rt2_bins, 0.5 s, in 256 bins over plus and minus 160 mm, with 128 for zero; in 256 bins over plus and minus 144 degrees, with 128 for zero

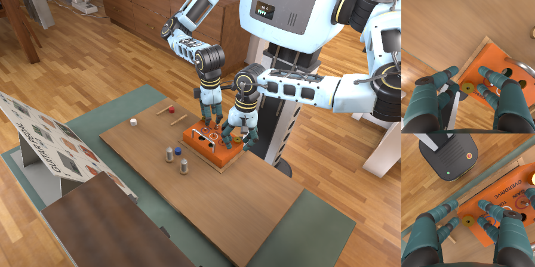R 345 -39 86, -7 5 -100, 57 82 0, 33, tips 19 -25 131, 19 25 131, -19 25 131, -19 -25 131. L 375 101 86, 7 5 -100, 59 -81 0, 34, tips 19 25 131, 19 -25 131, -19 -24 131, -19 25 131. Base. Camera 875 367 665, -54 -46 -71, -68 73 5

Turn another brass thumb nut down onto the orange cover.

0 126 116 130 128 128 171 178 128 128 128 128 128 128 128 128 128 128 128 128 117 134 130 128 128 171 177 128 128 128 128 128 128 128 128 128 128 128 128 128 128 128
